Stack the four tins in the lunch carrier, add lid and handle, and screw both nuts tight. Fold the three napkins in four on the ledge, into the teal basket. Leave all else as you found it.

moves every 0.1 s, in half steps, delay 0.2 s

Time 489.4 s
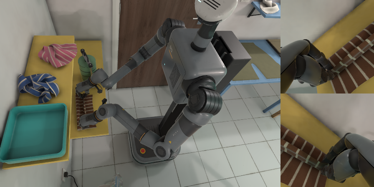C555 R437745409491600498402491482001t517538623i524556625m506556624r487541561e534692471 L452745358491600499598509518001t518460623i525441626m506444624r487458560e554691313

Rt500492500 Lt500509500i501493499r500500502
Rm500503500 Lm500497500
hold
hold
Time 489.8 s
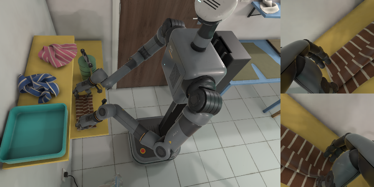C555 R437745409492600498402491482047t517515624i526578625m506578624r487540567e534692471 L452745358492600499598509518047t517485624i526422625m506422624r487459566e554691313

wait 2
R504502498501500492500 L502500504501500492500
R508502497502500482500 L501502506502500484500
R508502497504500478500 L501504506504500480500
R508504499504500480500 L501504506504500478500
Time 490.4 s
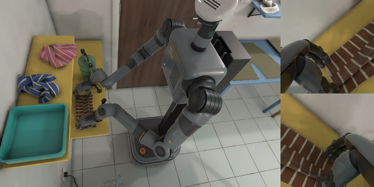C555 R438745408498600499402497482047t517515624i526578625m506578624r487540567e532691470 L452745359497600499598503518047t517485624i526422625m506422624r487459566e553690313

R512504499503500486500 L505502507502500484500
R514502501501500490500 L512502505501500490500
R514502501501500492500 L514502503501500492500
R514502501501500494500 L514502503501500494500
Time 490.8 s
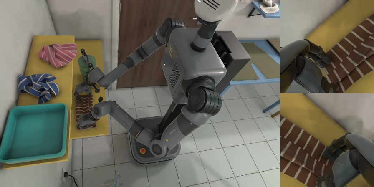C555 R440746408509600501402509482047t517515624i526578625m506578624r487540567e530691469 L453746360509600501598491518047t517485624i526422625m506422624r487459566e550690315

R516502502500500496500 L516502506
R520500504 L520500504500500498500
R524500504 L524500502
R526500505 L526500503
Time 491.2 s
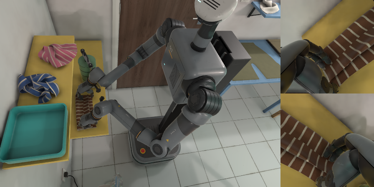C555 R444747409512599502402512482047t517515624i526578625m506578624r487540567e531691470 L457746361512599502598488518047t517485624i526422625m506422624r487459566e551690315

R524500502 L524500504
R524500502 L524500504
R524500504 L524500504e515500489
R522500504 L522500504
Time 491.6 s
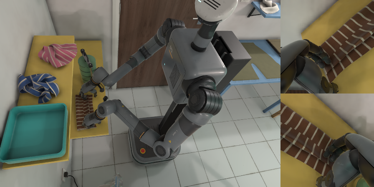C555 R449747410512599502402512482047t517515624i526578625m506578624r487540567e535692472 L462746362512599502598488518047t517485624i526422625m506422624r487459566e555692314

R514500501 L514500501
R506500501
hold
hold
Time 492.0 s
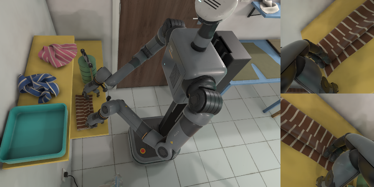C555 R453747410512599502402512482047t517515624i526578625m506578624r487540567e538692474 L465746362512599502598488518047t517485624i526422625m506422624r487459566e557692312

R490496499 L492498499
R482492498 L486494499
R480494496 L482494500
R482498496 L482496500
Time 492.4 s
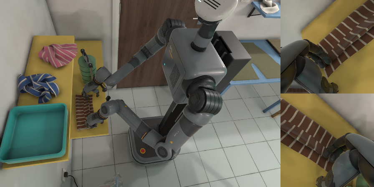C555 R450746410512599502402512482047t517515624i526578625m506578624r487540567e536692473 L464746362512599502598488518047t517485624i526422625m506422624r487459566e556691313

R486502497 L480500498
R490506497 L480502498
R494508499 L486506499
R496508500 L494510499
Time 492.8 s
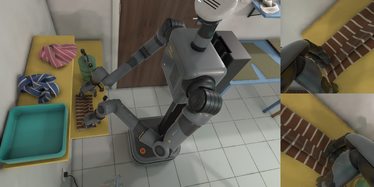C555 R447746410512599502402512482047t517515624i526578625m506578624r487540567e534691471 L459746362512599502598488518047t517485624i526422625m506422624r487459566e553691314

hold
hold
R500500500
hold
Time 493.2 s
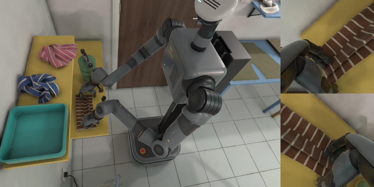C555 R447747409512599502402512482047t517515624i526578625m506578624r487540567e534691471 L459747362512599502598488518047t517485624i526422625m506422624r487459566e552691315

hold
L500502500
hold
L500502500
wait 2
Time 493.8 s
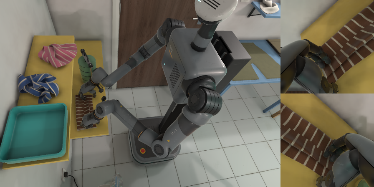C555 R447747409512599502402512482047t517515624i526578625m506578624r487540567e534691471 L459747362512599502598488518047t517485624i526422625m506422624r487459566e552691315

hold
hold
L500502500
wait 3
L500502500
hold
hold
L500504500
hold
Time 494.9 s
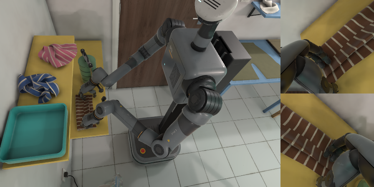C555 R447747410512599502402512482047t517515624i526578625m506578624r487540567e534691471 L458748362512599502598488518047t517485624i526422625m506422624r487459566e552691315

L502504500i500499500
hold
Lm500499501
hold
hold
R500502500 Li500499500
hold
R500502500
hold
hold
R500502500 Lm500498500
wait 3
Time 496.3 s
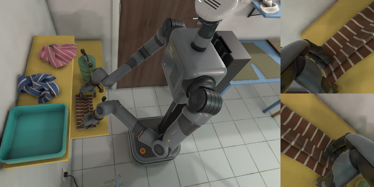C555 R447748410512599502402512482047t517515624i526578624m506578624r487540567e534691471 L459748362512599502598488518047t517485624i526422624m506421624r487459566e552691315

L500504500
hold
R500504500 Lm500499501
Li500499501
hold
Rm500501501
Li500499500
hold
hold
Ri500500501
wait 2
R504506500 L504506500m500499500
R508506501 L508504501
R510506501 L510504501
R512506503i500500499 L510504501i500500499
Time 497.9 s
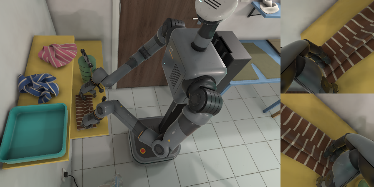C555 R447748409511599502402511482047t517515624i526578625m506579625r487540567e534692471 L459747362511599502598489518048t517485624i526421625m506421625r487459566e553691315

R512506503 L510504501
R512506503 L510504501
R510506503 L510504501
R510506503m500499500 L512504501i500501500
